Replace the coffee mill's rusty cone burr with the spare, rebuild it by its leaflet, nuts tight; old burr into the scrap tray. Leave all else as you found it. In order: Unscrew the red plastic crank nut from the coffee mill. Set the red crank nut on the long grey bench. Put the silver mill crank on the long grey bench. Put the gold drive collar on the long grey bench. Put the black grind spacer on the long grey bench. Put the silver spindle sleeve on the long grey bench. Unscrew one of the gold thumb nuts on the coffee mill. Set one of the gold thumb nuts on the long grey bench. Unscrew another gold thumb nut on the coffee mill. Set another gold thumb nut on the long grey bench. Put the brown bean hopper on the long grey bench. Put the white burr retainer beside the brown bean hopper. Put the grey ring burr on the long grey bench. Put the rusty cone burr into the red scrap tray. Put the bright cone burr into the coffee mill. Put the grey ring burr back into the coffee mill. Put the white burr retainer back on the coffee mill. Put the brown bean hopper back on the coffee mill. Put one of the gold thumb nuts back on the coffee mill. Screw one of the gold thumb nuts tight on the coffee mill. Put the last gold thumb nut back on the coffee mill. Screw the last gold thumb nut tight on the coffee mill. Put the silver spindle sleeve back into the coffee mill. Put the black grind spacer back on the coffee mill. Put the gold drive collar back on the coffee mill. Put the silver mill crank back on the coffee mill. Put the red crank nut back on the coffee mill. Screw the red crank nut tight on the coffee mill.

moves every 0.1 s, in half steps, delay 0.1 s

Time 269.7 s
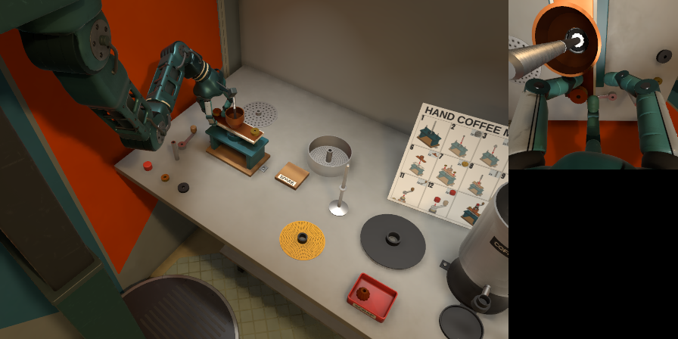C549 R467719495508599494408505462034t500476652i522513652m477513652e432668429

R527498539
R539500530
R524500529m507496498
R499500532m508495498
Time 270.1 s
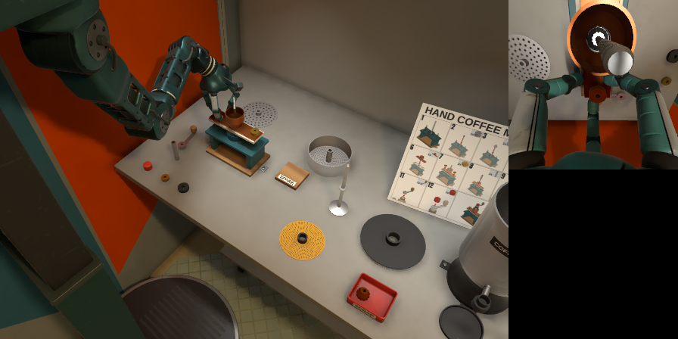C549 R471719502508600494408505462039t500475652i522513652m472516654e434664436

R475500518m505497499
R463498503m501500500
R454500509
R455500517m499501500
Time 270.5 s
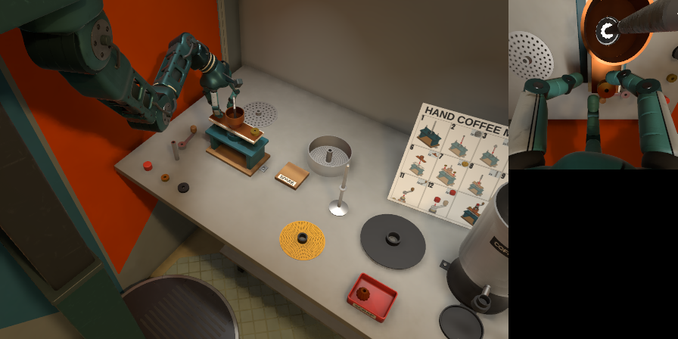C549 R467719505509599494408506462038t500475652i528516654m479512652e432663437

R463500503i492495498
R473500480i492495497
R496502467i497498499
R517500466i501500500
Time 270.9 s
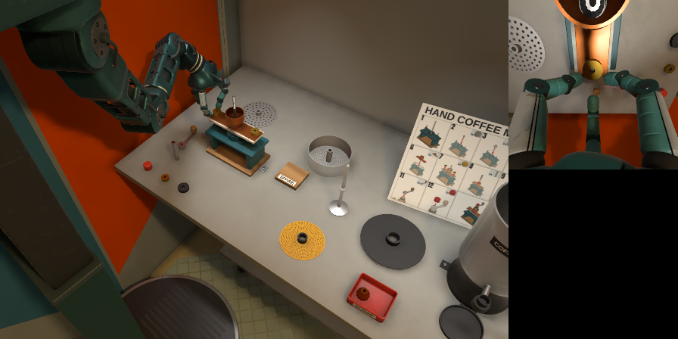C549 R460719504509599495408506462034t500474652i521512652m478513652e430666434

R517500455t500501500
R511502449t500505499
R518502463t500509498
R530500484t500509497
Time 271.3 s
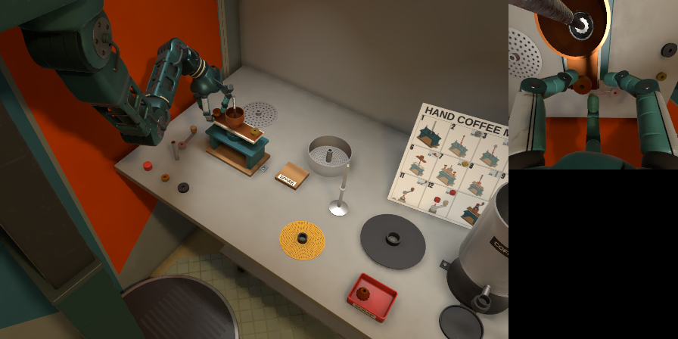C549 R464719496508599494408506462036t500471653i522513652m478513652e431668428

R528500513t500502499
R520502531t500499500
R527500537t500498501
R537500531
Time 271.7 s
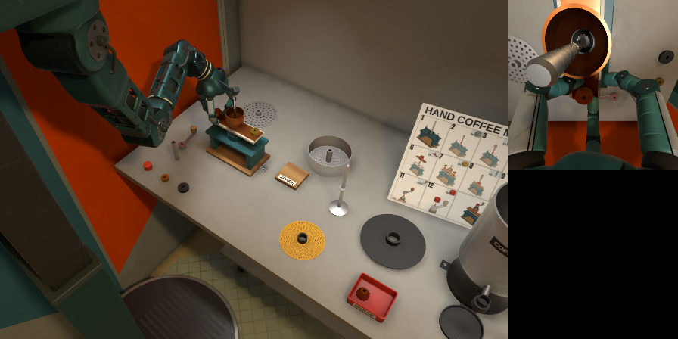C549 R467719499508600494408505462038t500475652i522513652m473516653e433666432

R525500531m507496499
R499500532m508495498
R477498517m509495498
R463498503m503498499
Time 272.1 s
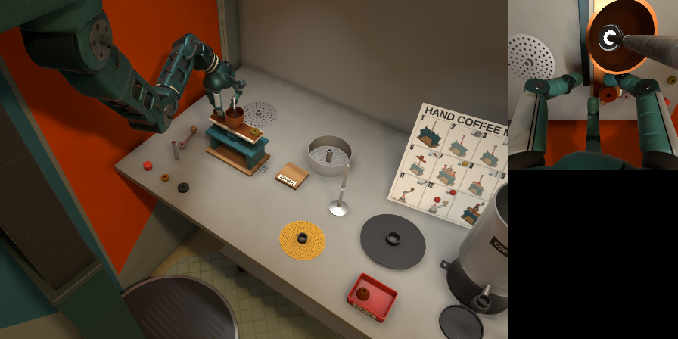C549 R471719505508599494408505462035t500474653i523513652m478513652e434663438

R454500509m499500500
R456500521
R475500518i493496498m498501500
Ri491495498
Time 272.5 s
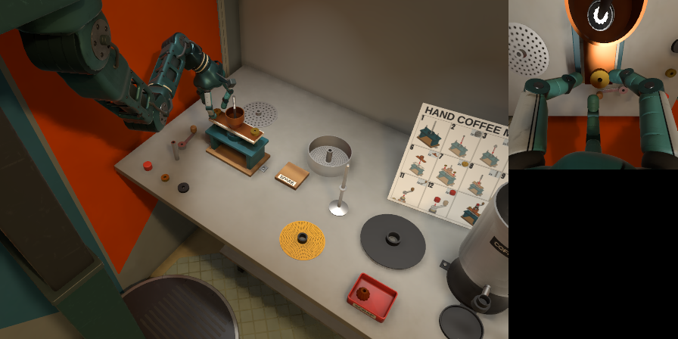C549 R462719507509599494408506462038t500474653i527516654m479512652e431663439

Ri493496498
R503498501i493496498
Ri493496498
R496500495
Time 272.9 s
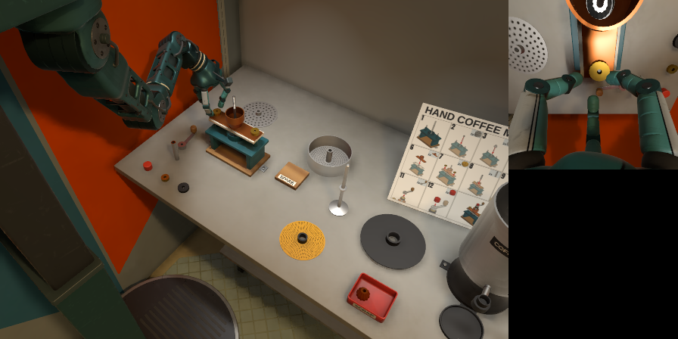C549 R462719507508599494407505463036t500474653i524514653m478513652e431663439

R484500480i493496498
R487500471i495497498
R506500466i501501500
R518500461i504502501
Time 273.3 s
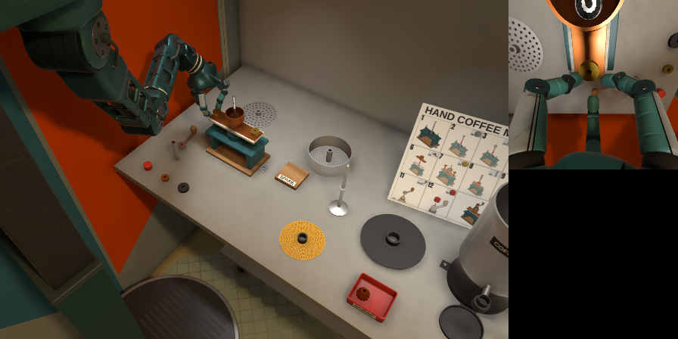C549 R460719504508600495408506462032t500472653i518510651m478513652e430666433

R513504450
R511504455t500508498i503502501
R524502472t500509497
R530498500t500506498
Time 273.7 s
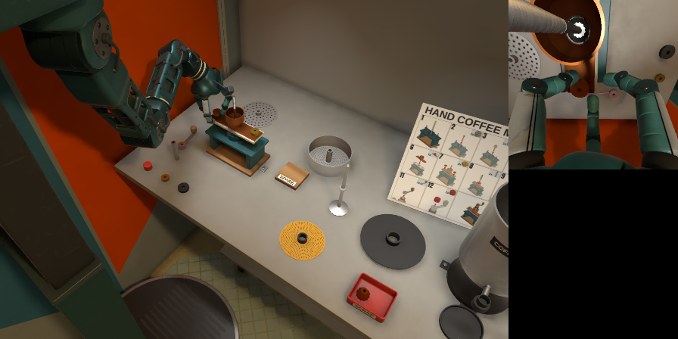C549 R464719495508599494408506462035t500474653i522512652m478513652e431668427

R522500526t500500499
R522502535t500498501
R536500533m502499500
R534500528m506497499
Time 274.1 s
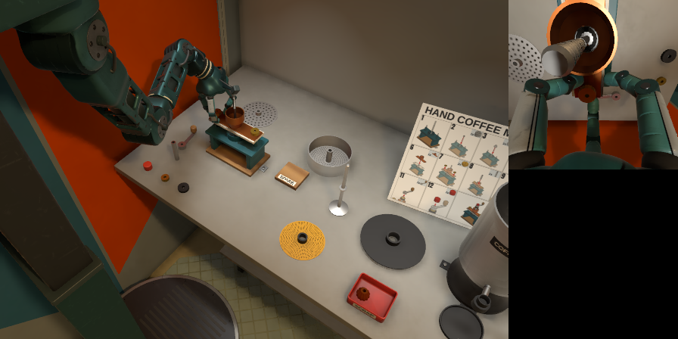C549 R468719500508600494408505462039t500475652i522513652m472516653e433666433

R512500532m508496498
R486500526m509495498
R469500509m507496498
R459500505m501500500
